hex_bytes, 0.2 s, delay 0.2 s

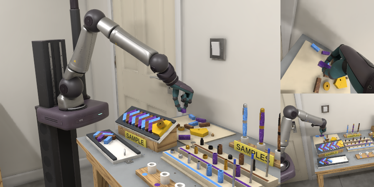R 169 353 1252, 0 100 0, 93 0 36, 3, tips 15 33 124, 16 57 126, 7 44 66, -10 40 58, -21 40 53. Base. Camera 1295, -1 22 98, 100 4 0

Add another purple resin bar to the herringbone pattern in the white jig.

77D70578C7FC8039D1FF580080080080080080080180D7FB7FB80B7F2800800800800800800
